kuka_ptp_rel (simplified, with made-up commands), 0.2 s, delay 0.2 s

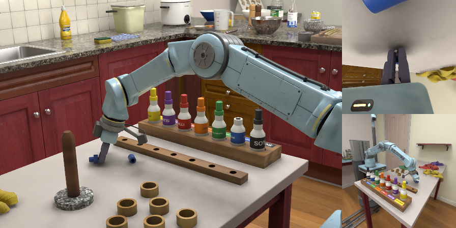R joints 8 66 13 54 -10 57 -73, 788 14 19, 22 25 -94, -78 63 -1, 6. Torso joints 523. Camera -103 737 506, 63 -71 -31, -76 -65 -3

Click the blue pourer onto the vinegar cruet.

PTP_REL {A1 -1.27, A2 -5.74, A3 -4.02, A4 7.64, A5 -4.22, A6 -1.60, A7 0.27}
GRIP(0.0)
